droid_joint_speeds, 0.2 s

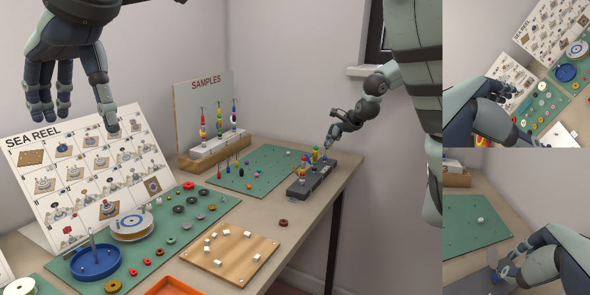R joints 151 61 9 127 47 37 24, 461 -395 873, 37 21 -90, 50 -86 1, 7, tips 14 24 105, 13 51 106, 6 37 57, -8 35 51. L joints 162 16 -65 68 -70 -44 6, 435 503 1198, -1 0 -100, -100 0 1, 81, tips 13 10 103, 18 -89 104, 3 -89 105, -11 -90 102. Torso joints 669. Base. Camera 107 697 1294, 56 -75 -36, -81 -59 -3

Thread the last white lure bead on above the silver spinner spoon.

[0.50, -0.01, 0.07, -0.09, 0.28, -0.49, -0.13, 0.79, -0.003, -0.012, 0.000, 0.000, 0.017, -0.003, 0.000, 0.000, 0.005, 0.000, -0.005, 0.017, 0.01, 0.01, 0.02, -0.03, 0.00, -0.03, 0.03, 0.00, 0.000, 0.000, 0.000, 0.000, 0.000, 0.000, 0.000, 0.000, 0.000, 0.000, 0.000, 0.000, -0.007, 0.000, 0.000, 0.00]
